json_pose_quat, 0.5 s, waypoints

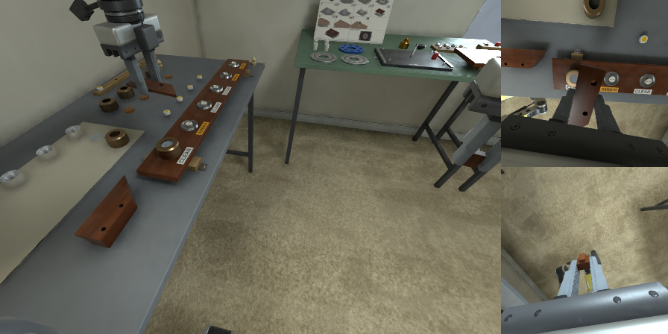R 401 -250 1017, 0 0 -100, -26 -97 0, 19. L 521 330 1014, 0 0 -100, 98 -18 0, 35. Base. Head 12 46. Camera 119 17 1226, 68 14 -72, 21 -98 0
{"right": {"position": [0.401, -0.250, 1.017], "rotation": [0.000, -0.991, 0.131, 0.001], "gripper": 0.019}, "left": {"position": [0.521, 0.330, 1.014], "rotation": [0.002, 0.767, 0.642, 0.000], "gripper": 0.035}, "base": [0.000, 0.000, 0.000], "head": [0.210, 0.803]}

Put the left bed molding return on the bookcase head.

{"right": {"gripper": 0.000}, "left": {"position": [0.521, 0.330, 1.015], "gripper": 0.000}, "base": [-0.142, 0.000, 0.001]}
